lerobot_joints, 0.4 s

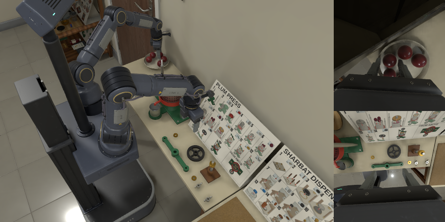R joints -58 7 -69 112 -15 62 -3, 359 -305 242, 0 0 -100, -1 -100 0, 74. L joints 16 57 -8 60 -10 54 -50, 609 380 35, 7 -5 -100, -58 -81 0, 49. Torso joints 512. Base. Camera -111 -887 1236, 33 54 -78, 85 -53 -1
{"right_j1.pos": -57.9, "right_j2.pos": 6.5, "right_j3.pos": -68.9, "right_j4.pos": 112.1, "right_j5.pos": -15.4, "right_j6.pos": 62.4, "right_j7.pos": -3.5, "right_grip.pos": 68, "left_j1.pos": 15.6, "left_j2.pos": 57.4, "left_j3.pos": -7.8, "left_j4.pos": 59.7, "left_j5.pos": -10.2, "left_j6.pos": 53.6, "left_j7.pos": -50.3, "left_grip.pos": 45, "t1.pos": 512.1, "forward.pos": 0.0, "left.pos": 0.0, "turn_left.pos": 0.0}

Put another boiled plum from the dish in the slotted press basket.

{"right_j1.pos": -57.9, "right_j2.pos": 6.6, "right_j3.pos": -68.9, "right_j4.pos": 112.1, "right_j5.pos": -15.4, "right_j6.pos": 62.4, "right_j7.pos": -3.5, "right_grip.pos": 68, "left_j1.pos": 15.9, "left_j2.pos": 57.3, "left_j3.pos": -7.5, "left_j4.pos": 59.8, "left_j5.pos": -10.0, "left_j6.pos": 53.3, "left_j7.pos": -50.6, "left_grip.pos": 42, "t1.pos": 512.1, "forward.pos": 0.0, "left.pos": -0.1, "turn_left.pos": 0.0}
